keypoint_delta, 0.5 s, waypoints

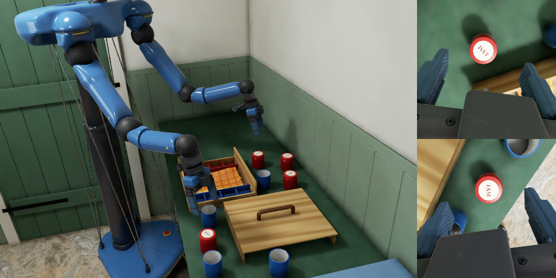R -67 738 1004, 20 97 -16, -62 0 -78, 90. L 196 736 1593, 24 97 -8, -31 0 -95, 90. Base. Camera 955, -3 44 90, 100 8 0

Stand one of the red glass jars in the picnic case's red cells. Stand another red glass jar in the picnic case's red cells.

R500632501500500500500499500 L499633501501499499501499499 B500500500
